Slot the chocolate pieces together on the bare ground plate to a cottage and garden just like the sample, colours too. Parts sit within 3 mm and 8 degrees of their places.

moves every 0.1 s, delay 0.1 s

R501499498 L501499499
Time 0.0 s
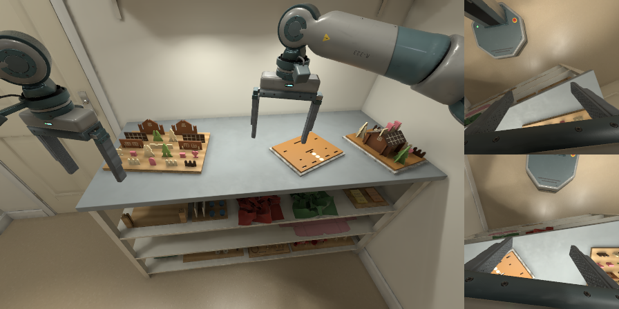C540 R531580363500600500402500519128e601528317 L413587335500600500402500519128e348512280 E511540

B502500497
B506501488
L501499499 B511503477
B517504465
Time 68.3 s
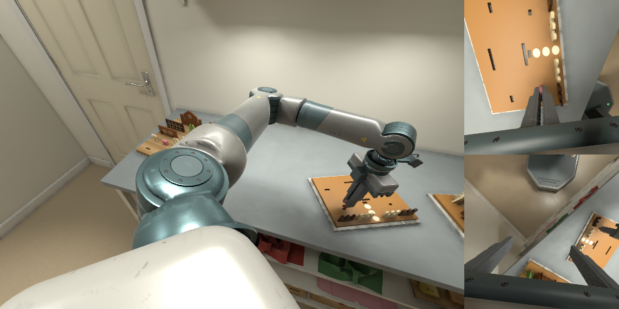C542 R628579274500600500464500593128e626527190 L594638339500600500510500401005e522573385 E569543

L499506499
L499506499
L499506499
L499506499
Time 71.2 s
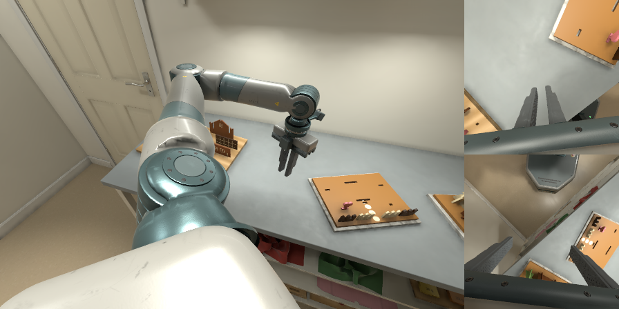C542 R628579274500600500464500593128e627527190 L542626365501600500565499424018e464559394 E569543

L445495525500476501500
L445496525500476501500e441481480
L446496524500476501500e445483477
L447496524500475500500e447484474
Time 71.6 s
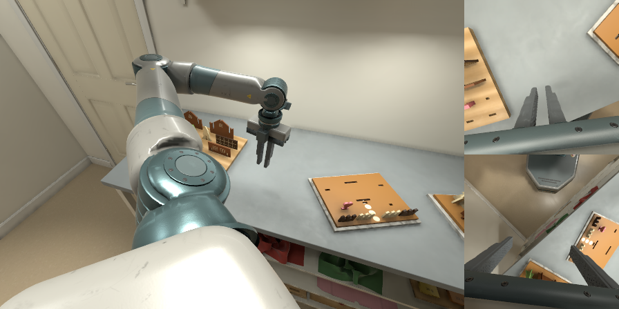C542 R628579274500600500464500593128e627527190 L524625374500600499583499444018e442551388 E569543

L448496524500475500500e449482472
L448496524500476500500
L449496524501476501500
L449495524501476501500
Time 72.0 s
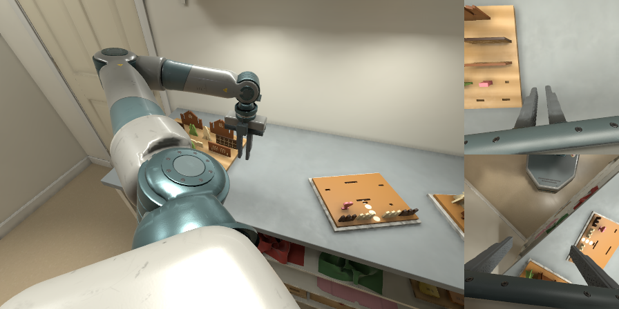C542 R628578274500600500464500593128e627527190 L507624382501600499595499469018e424545379 E569543

L449496524500475501500
L449496524500475500500e466487470
L449496524500475500500e467491470
L448495524501476500500
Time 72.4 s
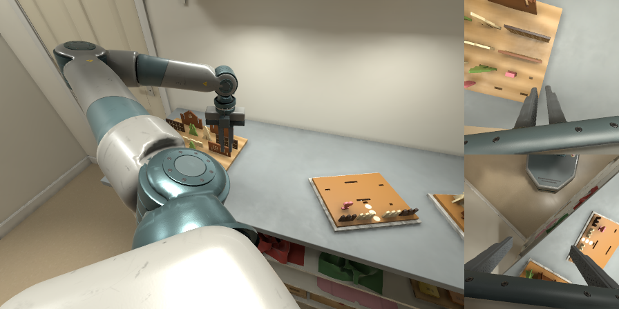C542 R628578274500600500464500593128e627527190 L490623390500600499600500497018e411539368 E569543

L448495524501476500500
L447495524500476500500
L446496525500476501500e480494476
L445496525500476501500e483495478
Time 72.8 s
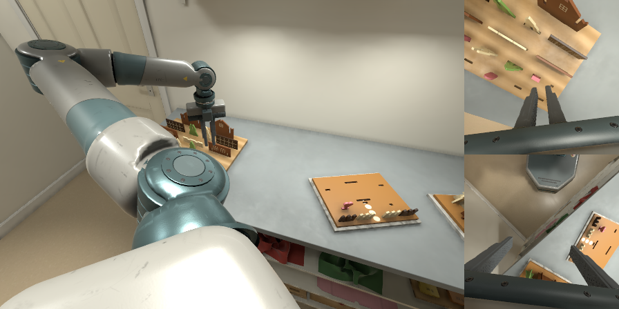C542 R628579274500600500464500593128e627527190 L474622399501600499597499525018e402536358 E569543

L445496526501475501500e484497479
L443495526501475500500e486496480
L441495527501475500500e488498483
L439495528500476500500e490499486
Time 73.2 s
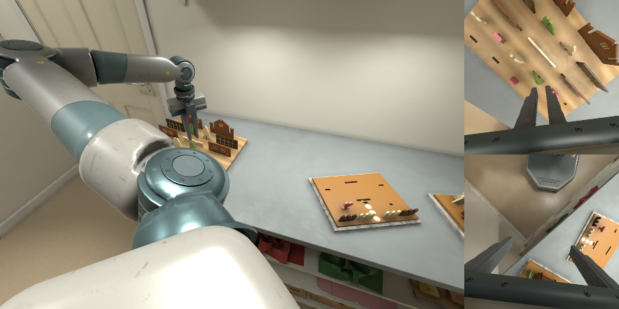C542 R628578274500600500464500593128e627527190 L455621408501600500586500551018e396535351 E569543

L437495529500476501500e493500490
L437496530500477501500e495501493
L436496530501478501500e497502496
L436496530501479501500e499503499
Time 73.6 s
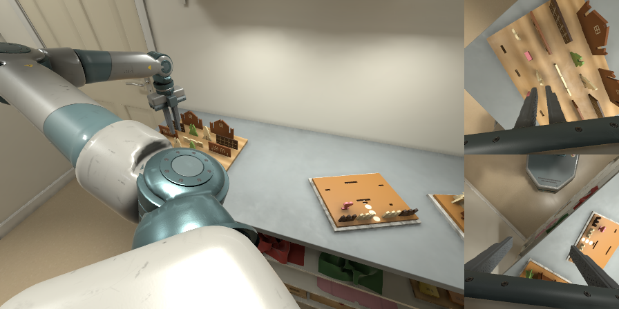C542 R628579274500600500464500593128e627527190 L435620418501600499569500572018e393535346 E569543

L435500530501481501500e502506505
L437505530501482501500e504510509
L444514526501485501500
L454522521501489501500
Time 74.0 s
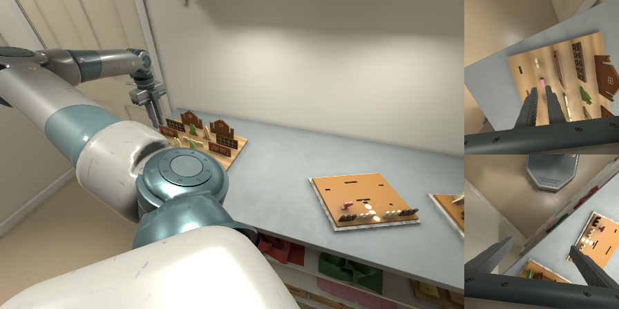C542 R629578274500600500464500593128e627527190 L415620428501600499552500585018e393537346 E569543

L469526514501493501500
L482525508
L492517503
hold
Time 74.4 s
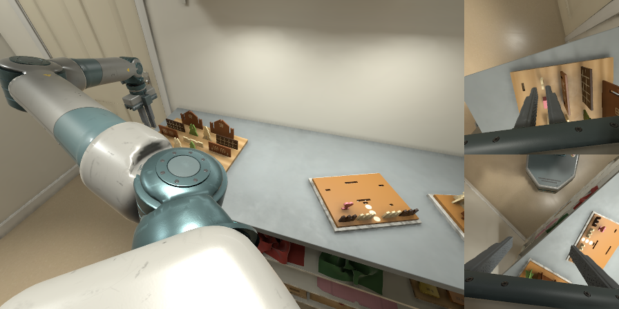C542 R629579274500600500464500593128e627527190 L405629432501600500545500589018e394542350 E569543

L499502499500500500500
hold
hold
hold
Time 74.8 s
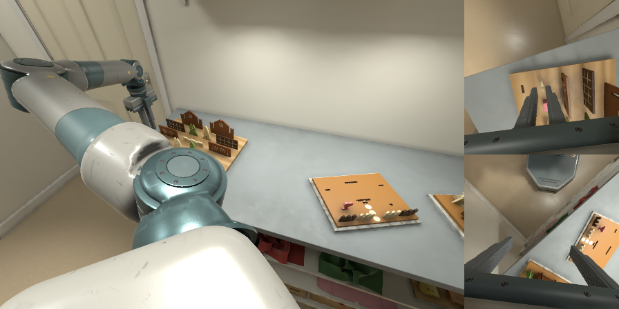C542 R629579274500600500464500593128e627527190 L404630433500600500545500589018e394543350 E569543

L500507500
L501515500
L501525500
L501529500e503516505
L500526499e502517504
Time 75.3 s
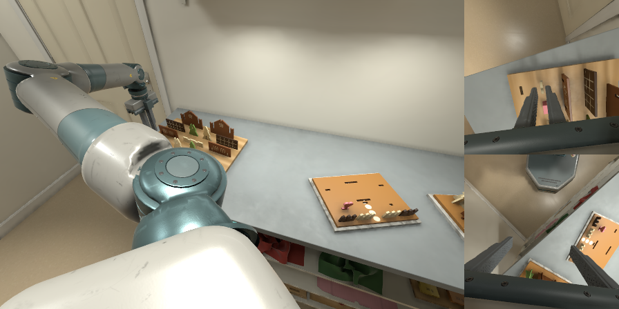C542 R629579274500600500464500593128e627527190 L404634433500600500545500589018e395544351 E569543

L499519499
L499511499
hold
hold
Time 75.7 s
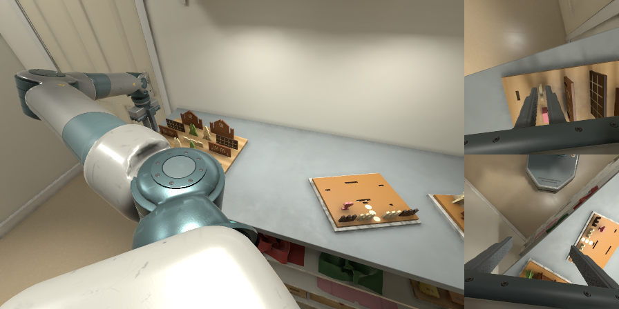C542 R629579274500600500464500593128e627527190 L404642433500600500545500589018e395549352 E569543

hold
hold
L499499499500500500482
hold
hold
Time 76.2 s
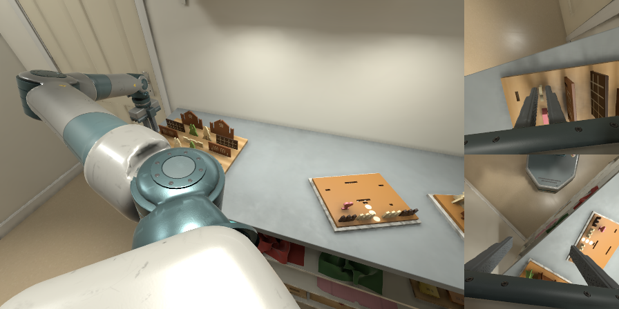C542 R629579274500600500464500593128e627527190 L404643433500600500545500589017e395549352 E569543

hold
L500495498
L500488498
L500477498
L502464498
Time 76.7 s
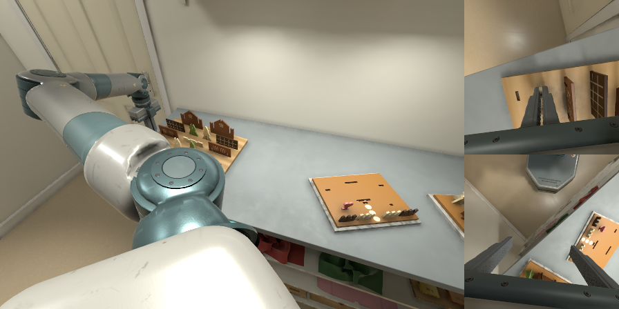C542 R629579274500600500464500593128e627527190 L405642433500600500545500589005e395549352 E569543

L509454495500501500500
L520446491500503500500e497475491
L534448485500507500500
L548457480500510500500
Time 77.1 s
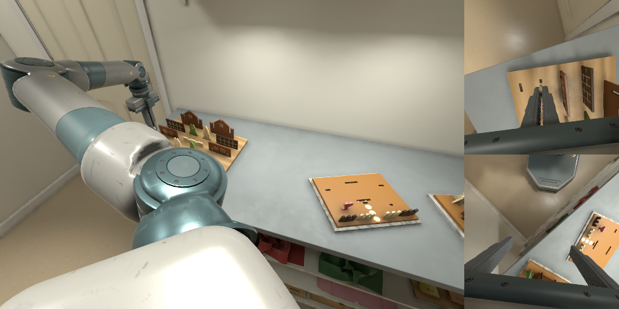C542 R629579274500600500464500593128e627527190 L407629432500600500546500589005e395541350 E569543

L557470475500512499500
L563482473500514499500e501488498
L566491472499516499500e503495503
L567497472499518499500e506498508
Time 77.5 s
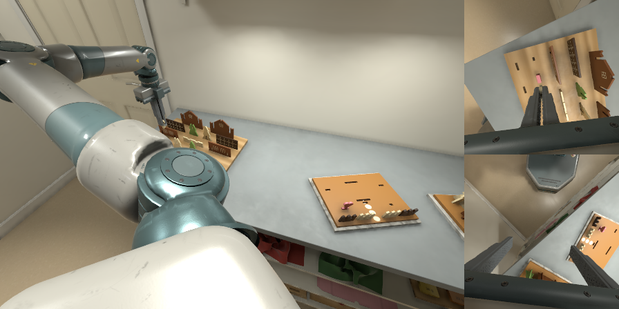C542 R629579274500600500464500593128e627527190 L424617426500600501556500583005e394534347 E569543

L568501472499519499500e509501513
L568503472500520499500e512503517
L569504472500521499500
L568504471500522499500
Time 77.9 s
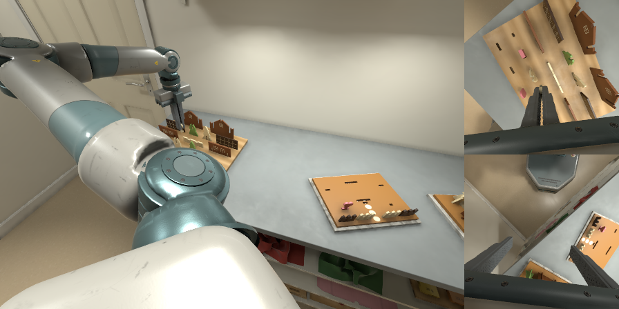C542 R628579274500600500464500593128e627527190 L446617417500600500572500569005e396534350 E569543

L568504471500523499500
L567504471499523500500e524508530
L568504472499524500500e527512533
L567504472499525500500
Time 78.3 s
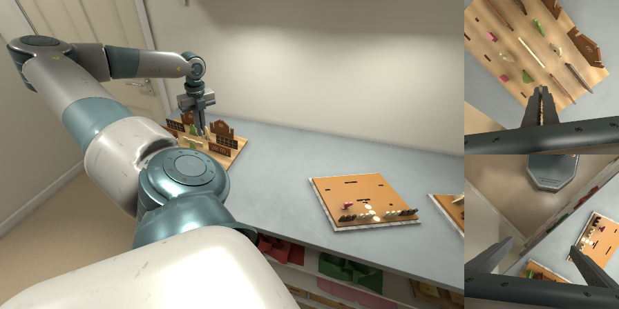C542 R628579274500600500464500593128e627527190 L469619408500600500587500549005e402534358 E569543

L567503473500525499500
L565503472500525499500
L565503473500525499500
L564503473500525499500
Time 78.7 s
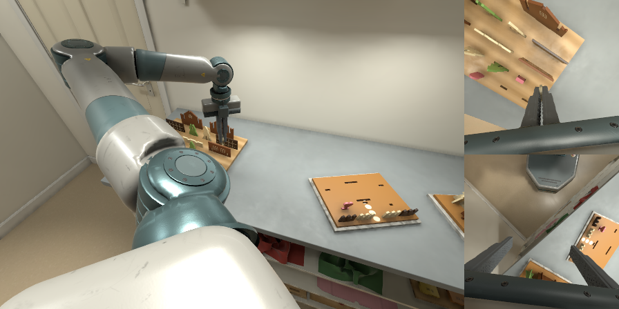C542 R628579274500600500464500593128e627527190 L491620400500600500597500522005e413538369 E569543

L564503473500525500500
L563504474500525500500
L563504474500525500500
L563503474500525499500
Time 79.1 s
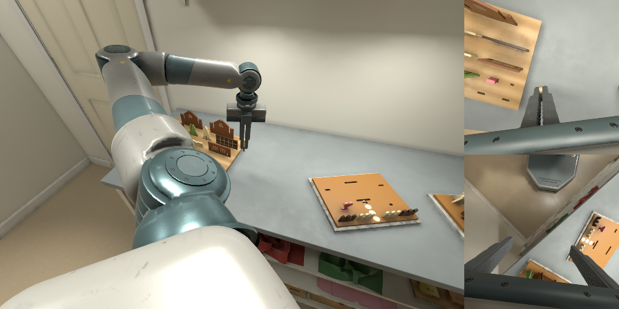C542 R628579274500600500464500593128e627527190 L512622392499600500600501494005e428544381 E569543

L563503473500525499500
L563503473500525499500
L563503473500525500500
L564503473500525500500e572525516
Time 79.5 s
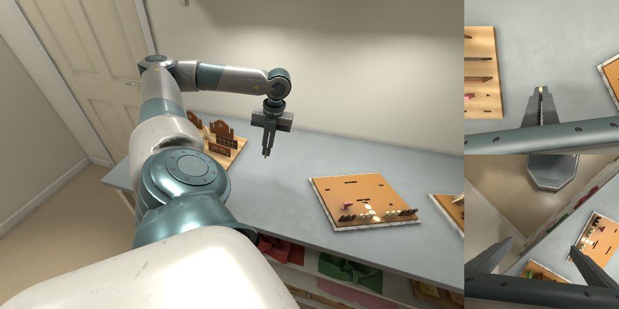C542 R628579274500600500464500593128e627527190 L533623383500600500594500466005e448553390 E569543

L565503473500525500500e573522512
L566503473500525499500
L566503473500525499500
L567503472500525499500
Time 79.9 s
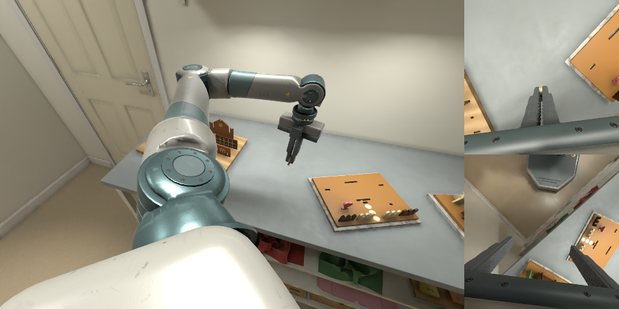C542 R628578274500600500464500593128e626527190 L554624375499600499580500441005e472560394 E569543

L567503472500525499500
L567503472501524499500
L567504472501523499500
L567504472501522499500
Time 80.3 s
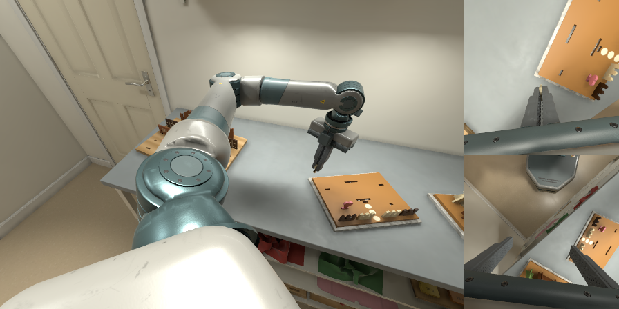C542 R628578274500600500464500593128e626527190 L576626367499600499561500420005e496565393 E569543

L567503471500521500500
L568503472500520499500
L568503472500519499500
L568504472501518499500
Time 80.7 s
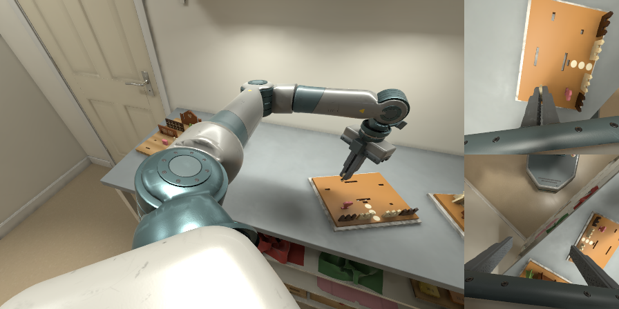C542 R628578274500600500464500593128e626527190 L598627358499600499539500408005e519568387 E569543

L567504472501517499500
L567505472501515499500
L562509474500513499500
L553514478500510499500
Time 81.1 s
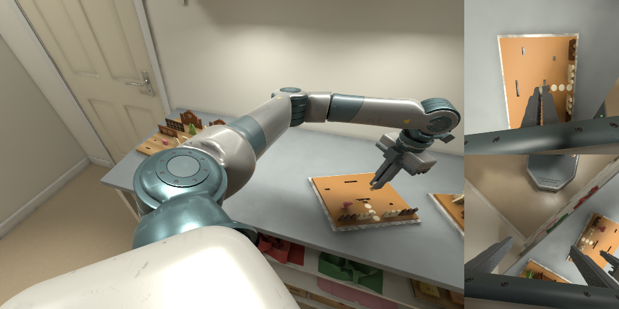C542 R627578274500600500464500593128e626526190 L620629349498600500520500402005e540569375 E569543

L538517484501507498500
L521518491501504498500
L508515496
hold
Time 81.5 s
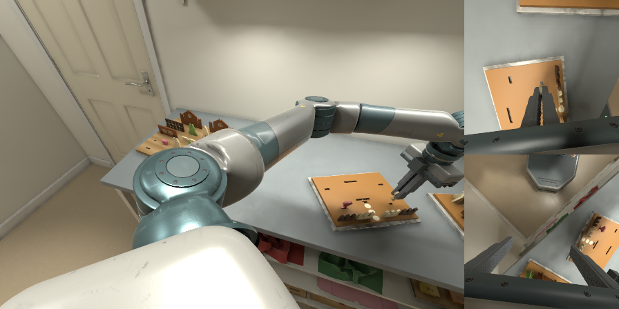C542 R627578274500600500464500593128e625526190 L635634343499600500511500401005e553571365 E569543

hold
hold
hold
hold
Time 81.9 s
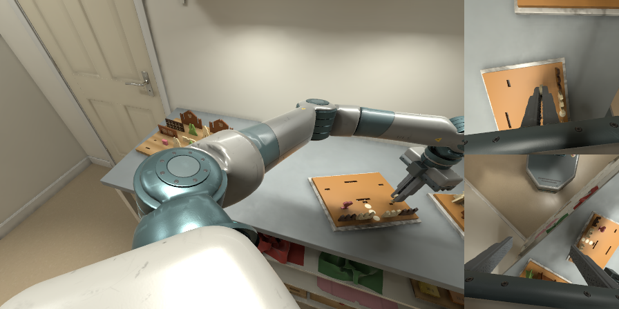C542 R627578274500600500464500593128e626526190 L636637343500600500510500401005e553572364 E569543

L499499499
hold
hold
hold
L498499499
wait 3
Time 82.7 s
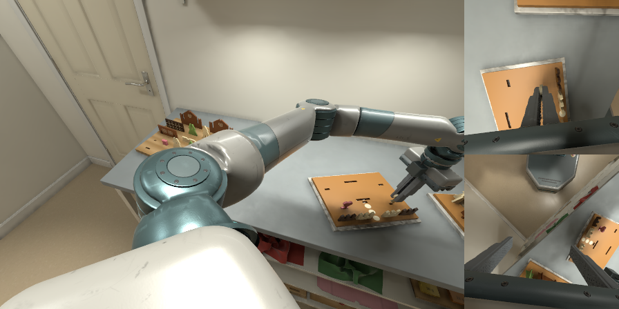C542 R627578274500600500464500593128e626526190 L636637343500600500510500401005e553572364 E569543

hold
L500499499
L500501499
L500503499
L499505499
L499506499
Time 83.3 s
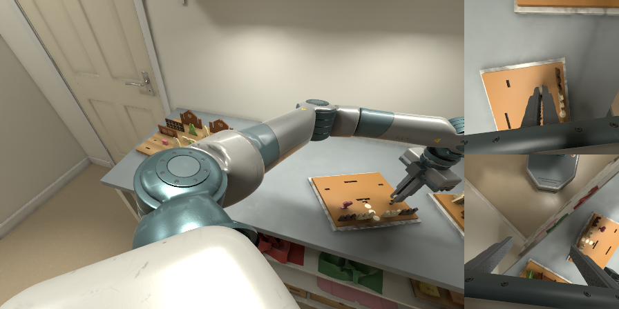C542 R627578274500600500464500593128e626526190 L636638343500600500510500401005e553572364 E569543

L499506499
L499506499
L499506499
L499505499
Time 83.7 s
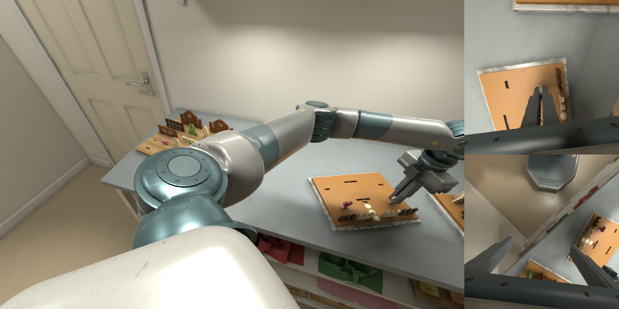C542 R627578274500600500464500593128e626526190 L636640343500600500510500401005e553573364 E569543

hold
hold
hold
L499500499500500500513
hold
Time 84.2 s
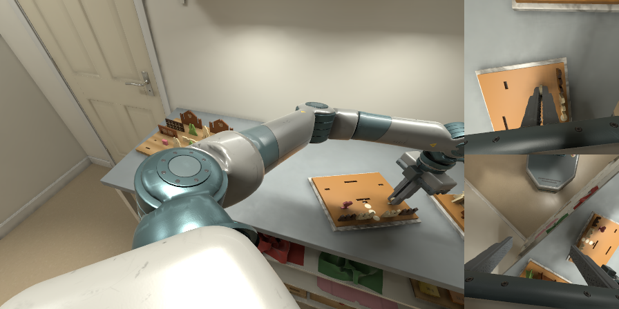C542 R627578274500600500464500593128e626527190 L636641343500600500510500401005e553574364 E569543

hold
hold
L499492499
L499483499
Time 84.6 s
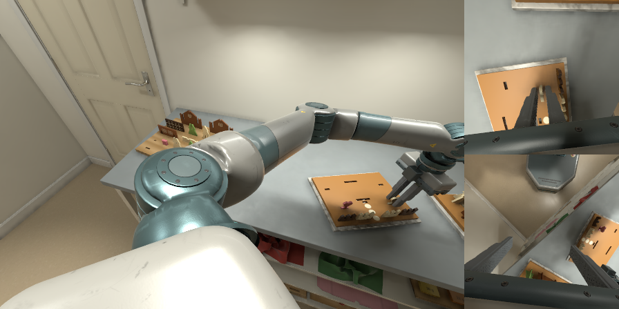C542 R627578274500600500464500593128e626527190 L636641343500600500510500401018e553574364 E569543

L494472501
L484464504500501500500
L467465508
L450473513500502500500
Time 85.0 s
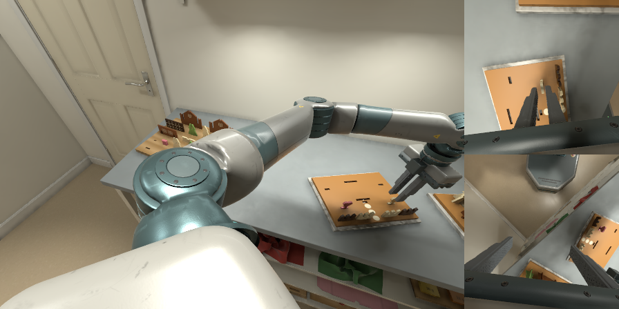C542 R627578274500600500464500593128e626526190 L633633344500600500510500400018e551571366 E569543

L438482517500503500500
L432490518500504501500
L429494519500505501500
L429495518500505501500
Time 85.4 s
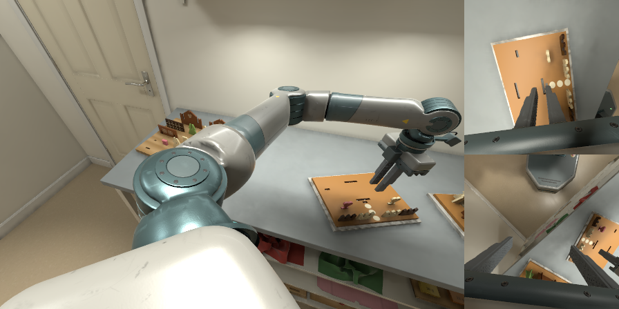C542 R627578274500600500464500593128e626527190 L614627349501600501506501400018e537569378 E569543

L428496518499505501500e438495529
L428496518499505501500
L428496519499506501500
L428496518500506501500
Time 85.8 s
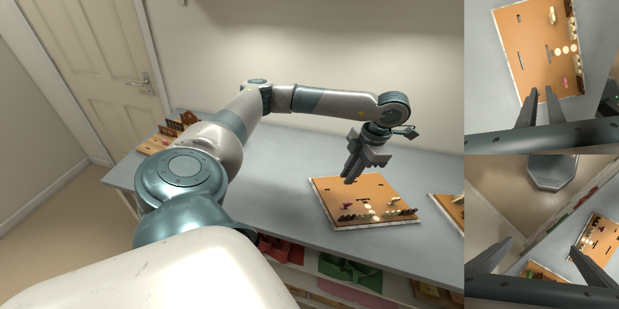C542 R627578274500600500464500593128e626527190 L591626356501600500501500400018e516568388 E569543

L429496518500507501500
L429495518500507501500
L429495518499507501500
L429495518499506501500
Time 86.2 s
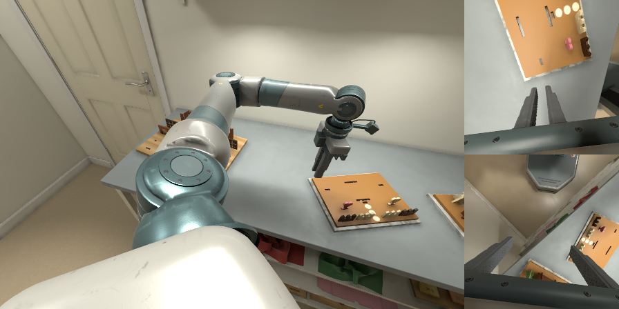C542 R628578274500600500464500593128e626527190 L568625362501600500493501400018e493565394 E569543

L429495518500506501500
L430495518500507501500
L430495518500507501500
L430495518500507501500
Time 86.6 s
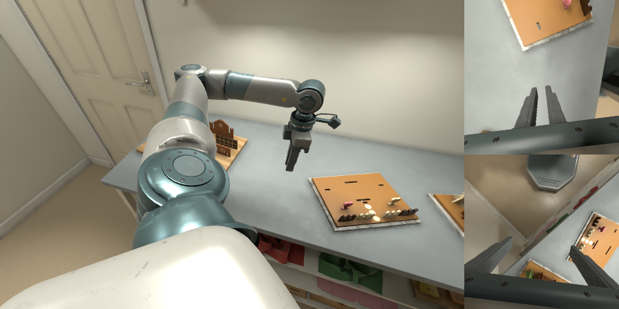C542 R628578274500600500464500593128e626527190 L546624369500600500485500401018e467559394 E569543

L429495518500507501500
L429495518500507501500
L430495518500507500500e429475469
L430495518500507500500e431475464
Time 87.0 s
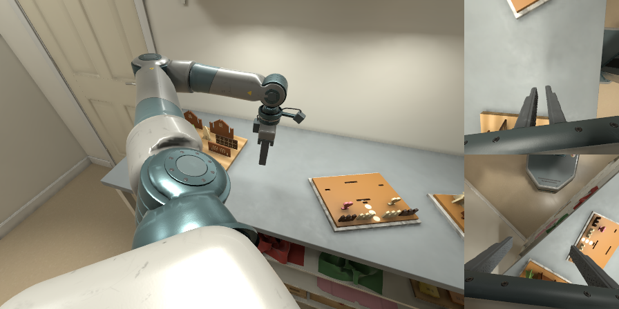C542 R628578274500600500464500593128e627527190 L523623375500600500477500403018e442551388 E569543

L430495518500507500500e434477460
L430495518500507500500
L430495518500506500500
L430495518500506500500
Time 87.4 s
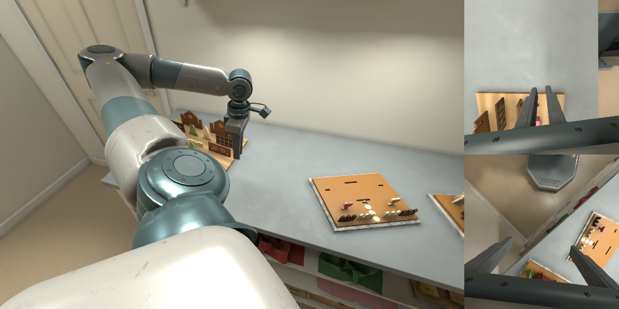C542 R628579274500600500464500593128e627527190 L500622382500600500470500405018e419543375 E569543

L429495518500506501500e452485452
L429495518500506501500
L430495519500505501500
L430495519500505500500
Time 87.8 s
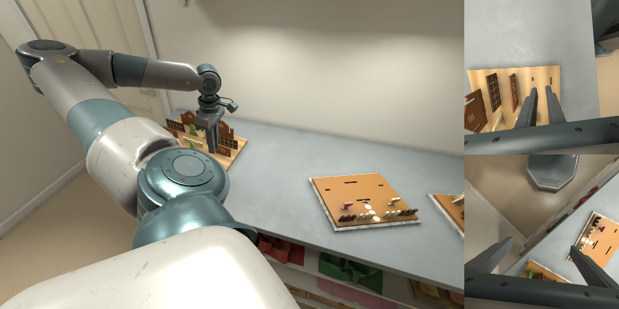C542 R628579274500600500464500593128e627527190 L477621388500600500463500407018e402536358 E569543

L430495518500505500500e471493457
L430495518501505501500e474497460
L433498517501504501500e479501466
L438501516501503501500
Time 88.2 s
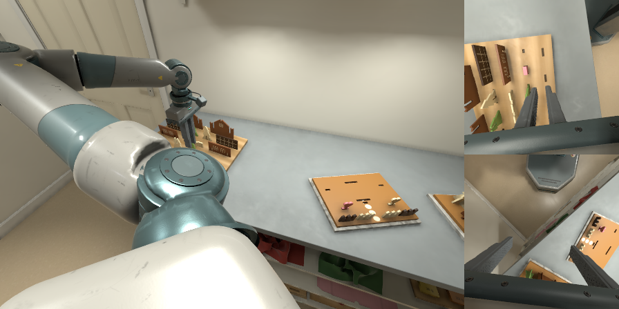C542 R628579274500600500464500593128e627527190 L455619395500600500458500409018e391534343 E569543

L449506512500502501500
L464510509500502501500
L478511505
hold
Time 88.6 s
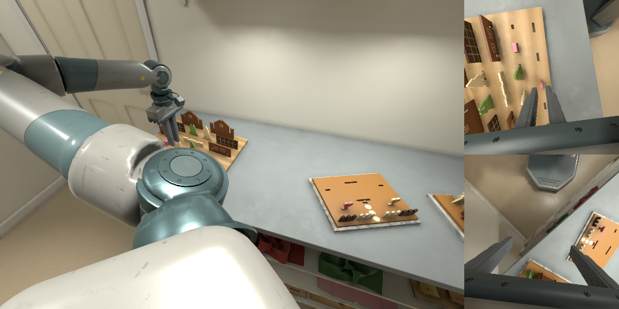C542 R629579274500600500464500593128e627527190 L439622399500600500456499410018e387535336 E569543

L495503500
hold
hold
hold
L500506499
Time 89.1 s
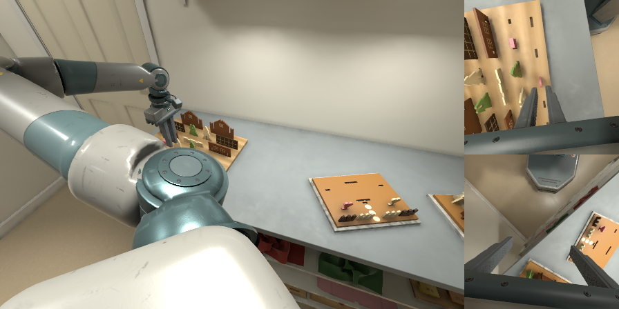C542 R628579274500600500464500593128e627527190 L437623400499600500455499410018e386535335 E569543

L500514500
L501526500e501514507
L500534500501500499500
L500536500
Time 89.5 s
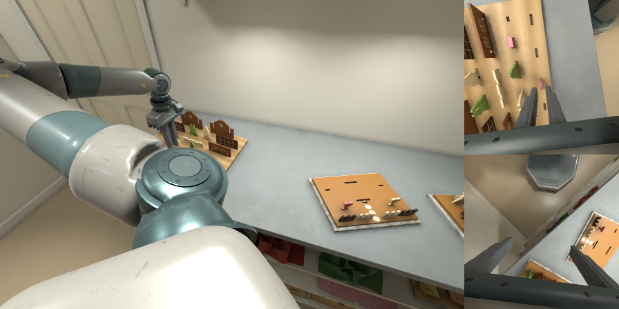C542 R628579274500600500464500593128e627527190 L438629400499600500456499410018e386537336 E569543

L500533499
L500526499
L500519499
L500510499500500500500
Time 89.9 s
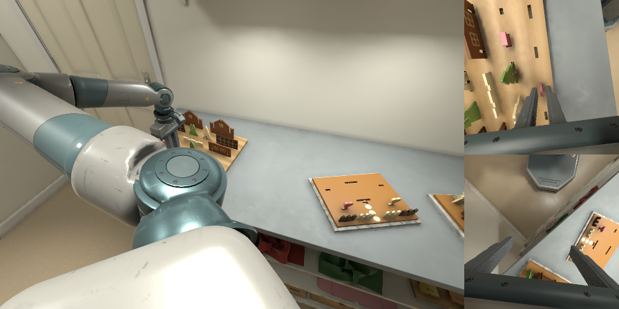C542 R628579274500600500464500593128e627527190 L438640400500600500455500410018e387541338 E569543

L499504499
hold
hold
hold
L500499499500500500482
